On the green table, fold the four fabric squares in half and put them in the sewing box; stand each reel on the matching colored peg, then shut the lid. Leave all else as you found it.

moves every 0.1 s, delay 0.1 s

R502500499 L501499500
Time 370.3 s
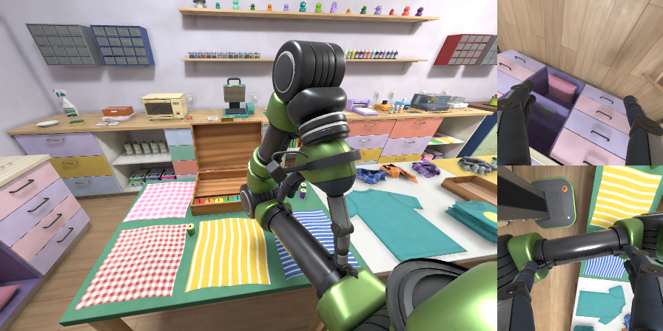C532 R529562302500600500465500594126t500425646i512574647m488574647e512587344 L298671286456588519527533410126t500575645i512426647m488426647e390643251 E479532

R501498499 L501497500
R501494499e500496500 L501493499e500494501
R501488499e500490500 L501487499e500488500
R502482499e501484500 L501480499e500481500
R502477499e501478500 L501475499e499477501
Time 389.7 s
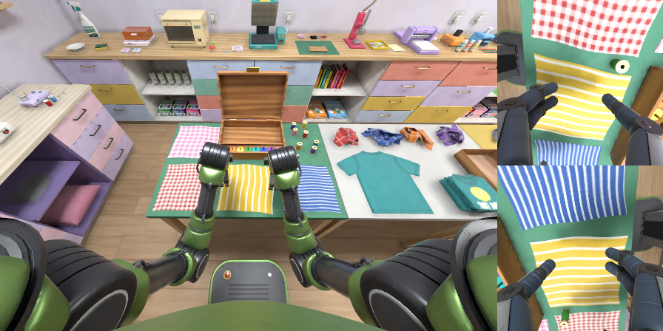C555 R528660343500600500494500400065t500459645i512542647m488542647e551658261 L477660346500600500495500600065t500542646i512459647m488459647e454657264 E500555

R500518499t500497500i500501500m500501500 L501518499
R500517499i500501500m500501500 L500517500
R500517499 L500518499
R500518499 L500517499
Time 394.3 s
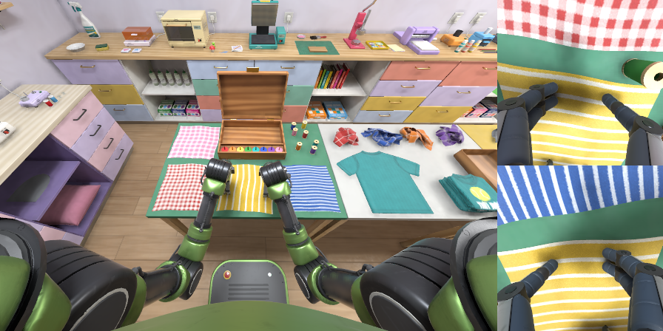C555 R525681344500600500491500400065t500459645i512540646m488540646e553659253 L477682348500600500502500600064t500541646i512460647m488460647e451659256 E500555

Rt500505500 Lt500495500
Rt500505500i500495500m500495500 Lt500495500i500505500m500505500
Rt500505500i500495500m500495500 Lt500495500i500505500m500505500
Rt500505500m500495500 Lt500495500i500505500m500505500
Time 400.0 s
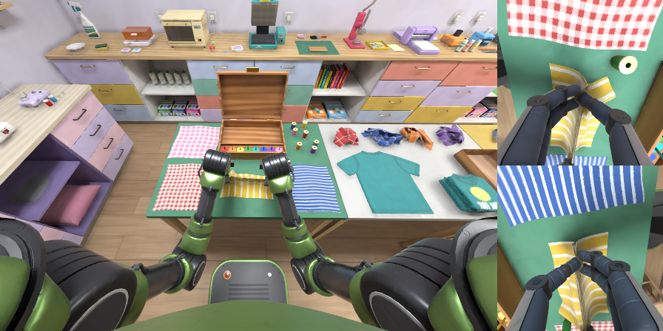C555 R525667345500600501492501400000t500493645i512505646m488505647e551658259 L478666348501600501502499600000t500505646i512492647m488493647e453658262 E500555

R503478502501499500500 L500478500501499501500
R503478502501499500500 L500478500501499500500
R503478502502500500500 L500478500502499500500
R503478502 L500478499502499500500
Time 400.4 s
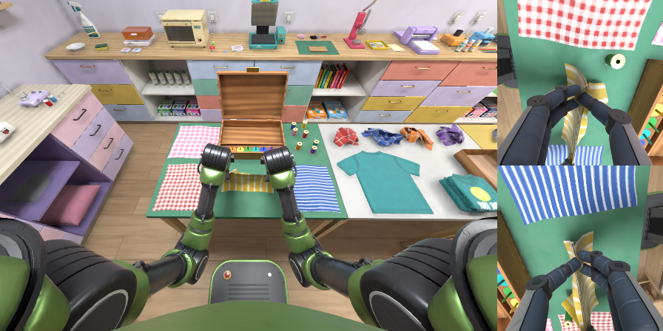C555 R525660346500600503493503400000t500493645i512505646m488505647e550658262 L479660348500600503501497600000t500505646i512492647m488493647e454657265 E500555

R503479502501500499500 L500478500
R503479504501500499500 L500479502501498500500
R503480506502500500500 L499481504502498500500
R503481508502500500500 L499481506
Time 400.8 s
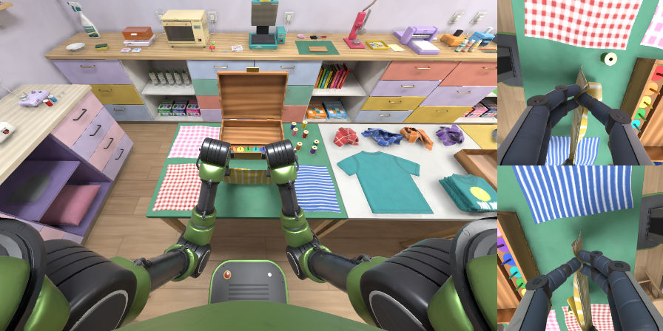C555 R526653347500600505493505400000t500493645i512505646m488505647e548656267 L479652349501600505499495600000t500505646i512492647m488493647e456656269 E500555

R503483510502499500500 L499482508502499501500
R503484512502500499500 L500483511502499501500
R503485514502500499500 L500485512503499501500
R503486515503500500500 L499486513
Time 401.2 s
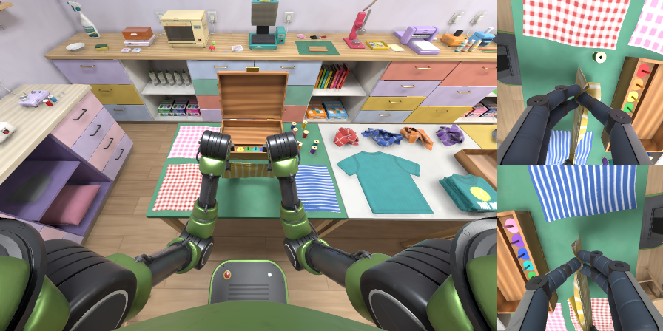C555 R527646352500600508494508400000t500493645i512505646m488505647e546654274 L480646353500600508498492600000t500505646i512492647m488493647e459654275 E500555

R502486515503500500500 L499487513503500500500
R502486515503500500500 L499486514
R502486515 L498486514503499500500
R502487514502500500500 L498487513
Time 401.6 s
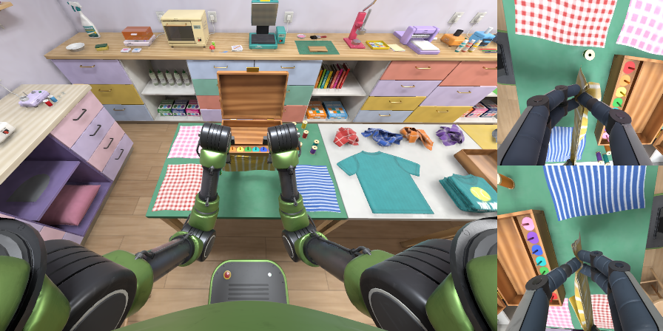C555 R527642357500599511494510401000t500493645i512505646m488505647e545652278 L480642358500599510498490599000t500505646i512492647m488493647e460652279 E500555

R502488512502500500500 L499489511502499500500
R503490510503500499500 L499490509502499501500
R503492508 L499492507
R502494505 L499494505
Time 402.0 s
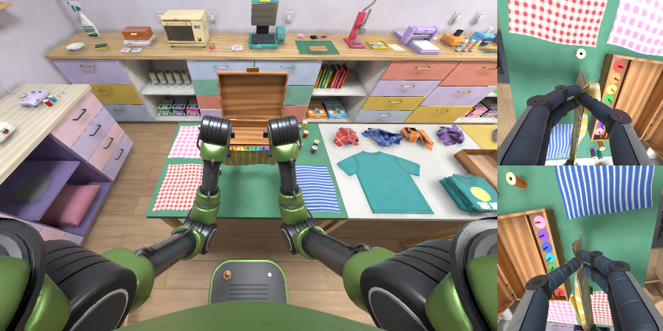C555 R527638362500599513495513401000t500493645i512505646m488505647e544650283 L480638362500599513497487599000t500505646i512492647m488493647e461650284 E500555

R502496503 L498495503501500500500
hold
R502498500
hold
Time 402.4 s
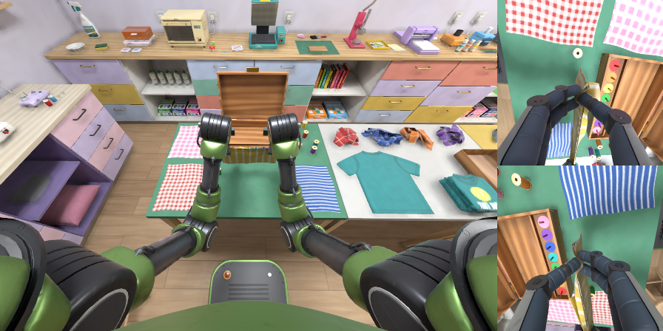C555 R527637363500599514495514401000t500493645i512505646m488505647e544649284 L480637363500599514497486599000t500505646i512492647m488493647e461649285 E500555

hold
hold
hold
hold
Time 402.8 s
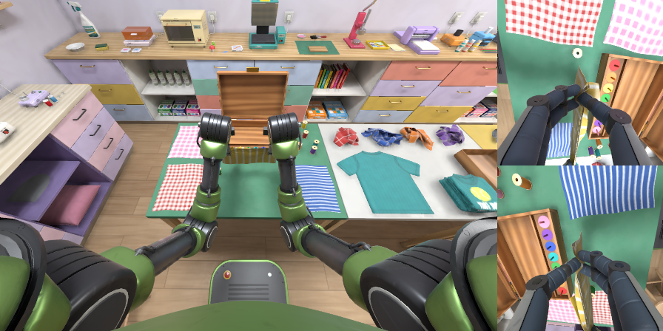C555 R527637363500599514495514401000t500493645i512505646m488505647e543649284 L480637363500599514497486599000t500505646i512492647m488493647e461649285 E500555

hold
hold
R502500501 L498500501
R502500504 L499500504
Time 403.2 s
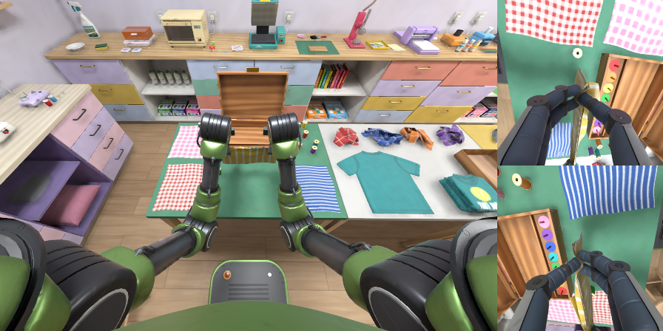C555 R527637363500599514495514401000t500493645i512505646m488505647e543649284 L480637363500599514497486599000t500505646i512492647m488493647e461649285 E500555

R502500509 L499499509
R502499514 L499499514
R502499520501500500500 L499499519501500500500
R502499525 L499499524
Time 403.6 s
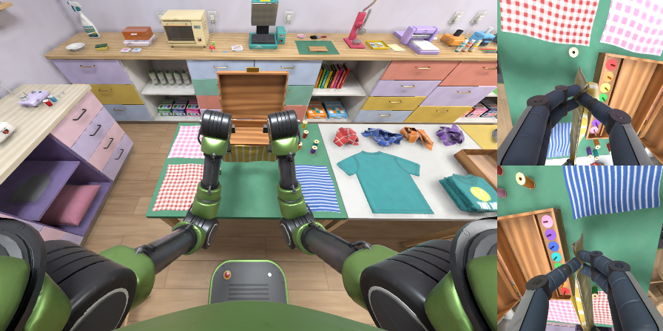C555 R527637368500599514495514401000t500493645i512505646m488505647e543648287 L480637368500599514498486599000t500505646i512492647m488493647e462648288 E500555

R502500529 L499499529
R502499533501501500500 L499499533501499500500
R502499534 L499499534
R502499535 L499499535502500500500
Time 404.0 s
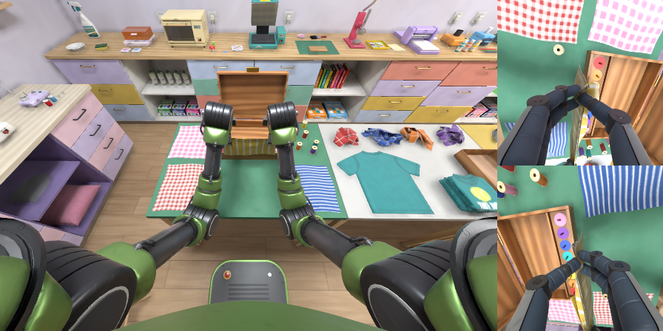C555 R528637380500599514494514401000t500493645i512505646m488505647e543644294 L481637380500599514497486599000t500505646i512492647m488493647e462644294 E500555

R502499535502500500500 L499499535
R502499535 L499499535
R502499534 L499499535
R502499535 L500498535
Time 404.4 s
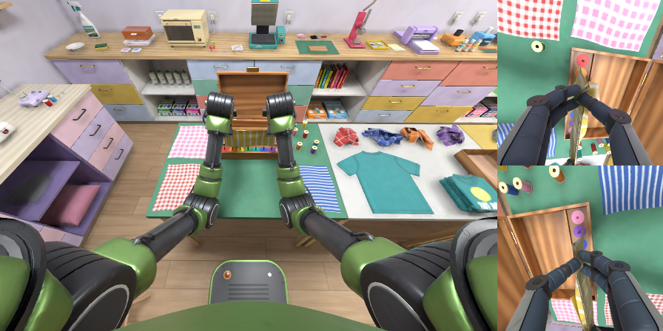C555 R528637393500599515495515401000t500493645i512505646m488505647e543639301 L481637393500599515498485599000t500505646i512492647m488493647e463638301 E500555

R502499535 L500499535502499500500
R502499535502500500500 L500499534t500466476
R502500534 L499500534
R502502533 L499501534502500501500
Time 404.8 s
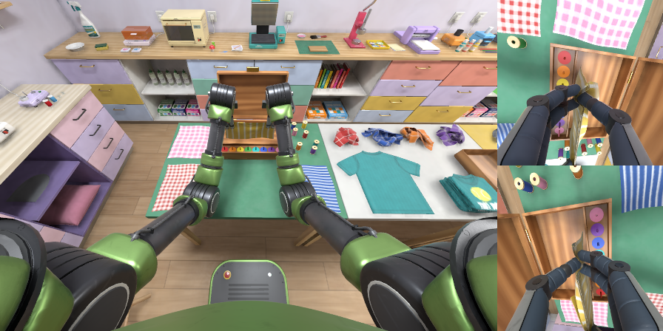C555 R528637405500599516495516401000t500494645i512505646m488505647e543632308 L482637405500599516497484599000t500505646i512492647m488493647e464632308 E500555

R501504533502501500500 L499503534
R501506533 L499506533502500500500
R501508533502500500500 L499508532502500500500
R501510532502500500500 L499511531503500500500
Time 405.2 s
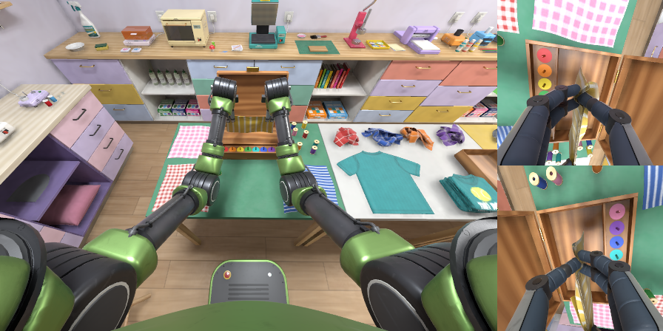C555 R528639416500598517494517402000t500494645i512505646m488505647e543627312 L482639416500598517497483598000t500505646i512492647m488493647e464627313 E500555

R501513531503500500500 L499513531
R501515529 L498515530
R501518528 L498517528502500500500
R501519527502500500500 L498518526
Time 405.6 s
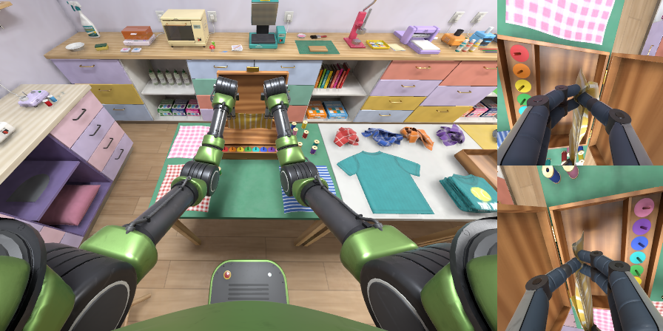C555 R528644428500598519494519402000t500494645i512505646m488505647e543621318 L482644428500598519497481598000t500504646i512492647m488493647e464620318 E500555

R501520523 L499519523
R502519520 L499519520
R502517515 L499517515
R501513511 L499513512
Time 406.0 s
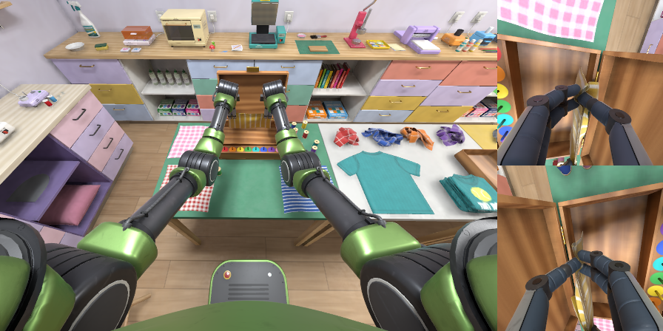C555 R529653437500598520495520402000t500494645i512505646m488505647e543612323 L482653437500598520497480598000t500504646i512492647m488493647e464611324 E500555

R501510507 L498509508
R501505504 L498506504
R501502501
hold
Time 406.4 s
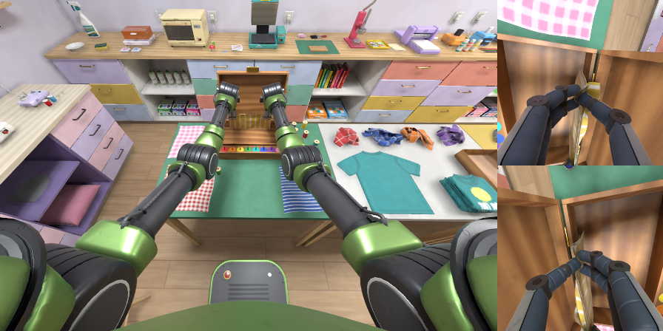C555 R528656440500598520495520402000t500494645i512505646m488505647e542609325 L482656440500598520497480598000t500504646i512492647m488493647e464607326 E500555

hold
R501499498
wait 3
R501500499 L499500499
R501502499 L499502499
R501505498 L499505498
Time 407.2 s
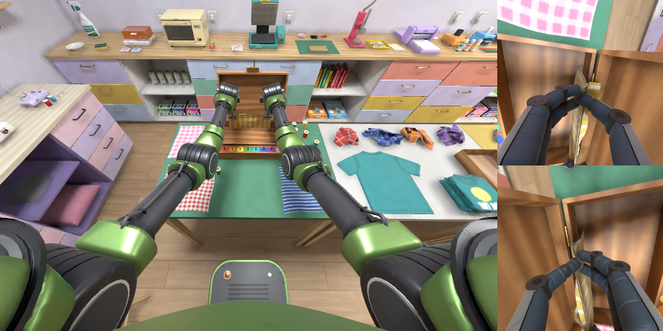C555 R528656440500598521495521402000t500494645i512505646m488505647e542608325 L482656440500598520497480598000t500504646i512492647m488493647e464607326 E500555

R501507497 L499507497
R501509494 L499508494
R501508492 L499508492
R501508490 L499508490
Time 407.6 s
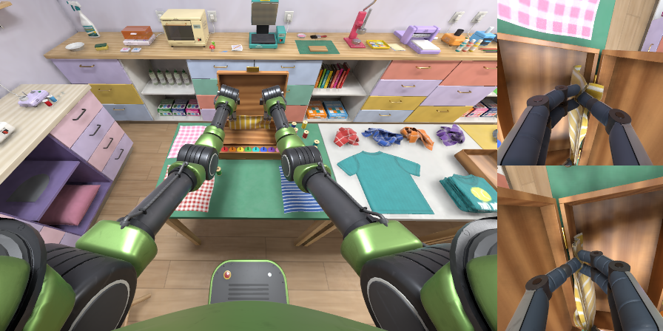C555 R529659439500598521495521402000t500494645i512505646m488505647e543611324 L482659439500598520497480598000t500504646i512492647m488493647e464609325 E500555

R501507489 L499507489
R501507488 L499508488
R501508488499500500500 L499508488
R501508488 L499508488499500500500
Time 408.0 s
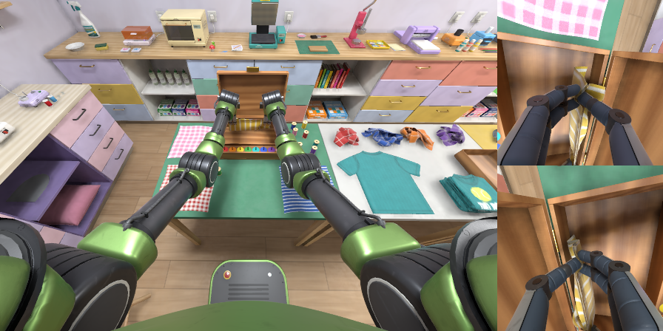C555 R529662435500598521495520402000t500494645i512505646m488505647e543616321 L482662435500598520497480598000t500504646i512492647m488493647e464615322 E500555

R501508489 L499507488
R500507489499501500500 L499507488
R500508488 L499508488
R501507488499500500500 L499508489499500500500
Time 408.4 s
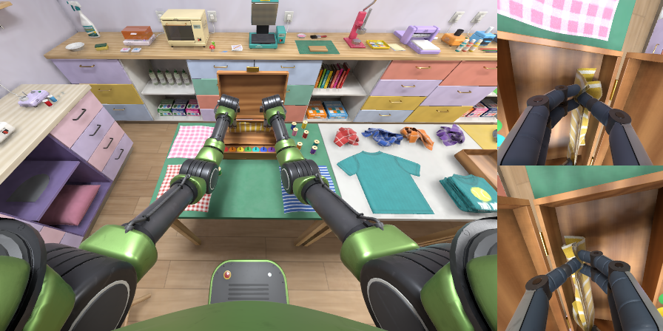C555 R528666432500598519494519402000t500494645i512505646m488505647e543620318 L482666432500598520497480598000t500504646i512492647m488493647e463620318 E500555

R501508488 L499507489
R501507488 L499507488
R501507488499500500500 L499507488
R501507488 L499508488499500500500
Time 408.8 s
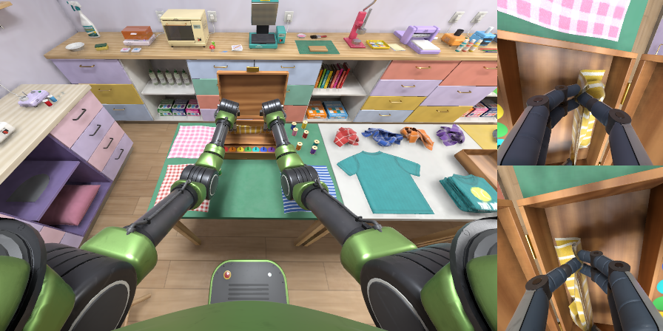C555 R528669428500598519494519402000t500494645i512505646m488505647e543625315 L482669428500598519497481598000t500504646i512492647m488493647e463624315 E500555

R501507489 L499507488
R501508488499500500500 L499507488
R501507488 L499507488499500501500
R501507488499500499500 L499507489
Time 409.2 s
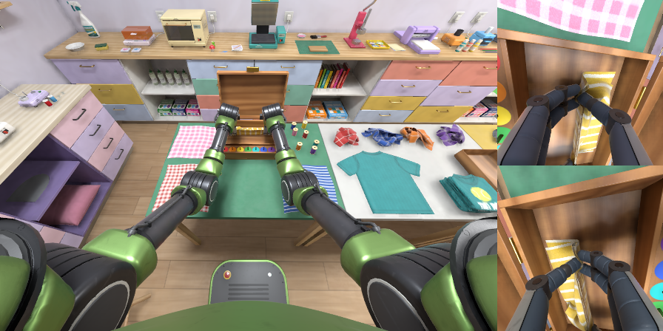C555 R529672424500598518495518402000t500494645i512505646m488505647e544628312 L482671424500598518497482598000t500504646i512492647m488493647e463628312 E500555

R500507488498500499500 L498508488498500500500
R500507489 L498507489
R501507489498501500500 L498507489498499500500
R501507489 L499507489
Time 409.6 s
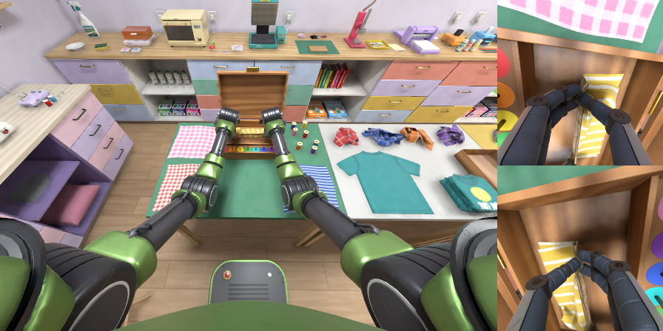C555 R528675421500599516495516401000t500494645i512505646m488505647e544631309 L482675420500599516497484599000t500504646i512492647m488493647e462630310 E500555

R501506489498500500500 L499506489
R501505491 L499504491499500500500
R501503494499500500500 L499503494
hold
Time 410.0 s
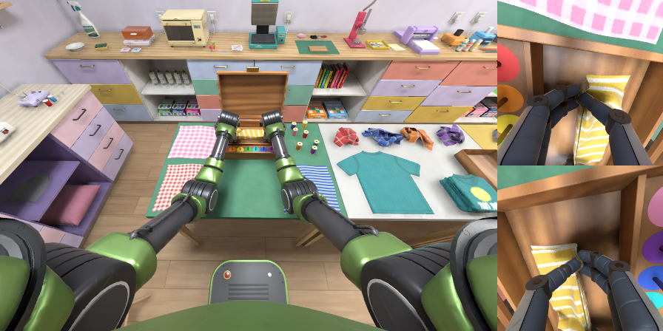C555 R528677418500599514495514401000t500494645i512505646m488505647e544633308 L482677418500599514497486599000t500504646i512492647m488493647e462632308 E500555

hold
R501500498
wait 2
Rt500531479i500475485m500474484 Lt500467476i500526485m500527484
Rt500522486i500484490m500483489 Lt500477484i500518490m500518489
Rt500502496i500501497m500501497 Lt500498495i500501497m500501497
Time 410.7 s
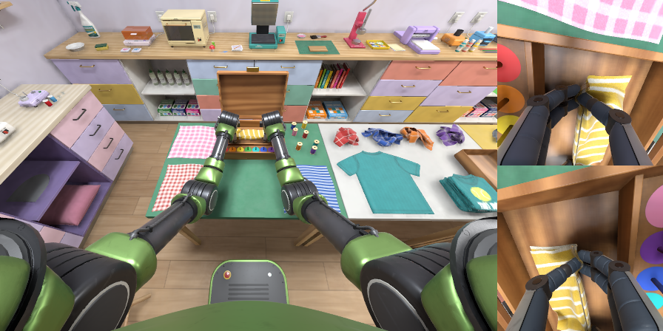C555 R528677417500599514494514401000t500493645i512505646m488505647e544633307 L482677418500599514497486599000t500505646i512492646m488493647e462632308 E500555

Rt500487501i500513500m500513500 Lt500514500i500490500m500489500
Rt500484502i500515501m500515501 Lt500517501i500487501m500486501
Rt500484502i500514501m500515501 Lt500518502i500487502m500486501
Rt500493501i500507501m500507501 Lt500508501i500494501m500494501
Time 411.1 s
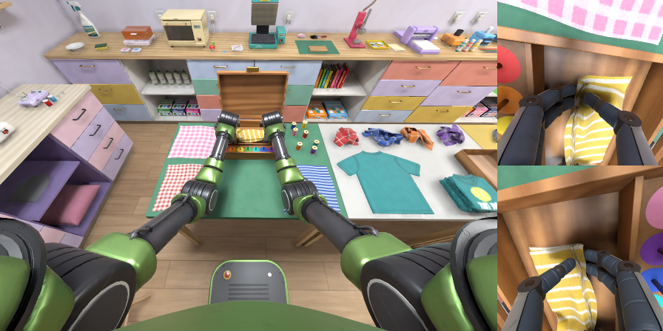C555 R529677417500599514494514401021t500480645i512518646m488518647e544633307 L482677418500599514497486599021t500520646i512482646m488481647e462632308 E500555

Rt500499500i500502500m500502500 Lt500502500m500499500
L500499498t500499500
Rm500499500 Li500498500
Lt500499500
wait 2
R500497499 L500497498i500497501
R500494499i500500501 L500494498i500496501
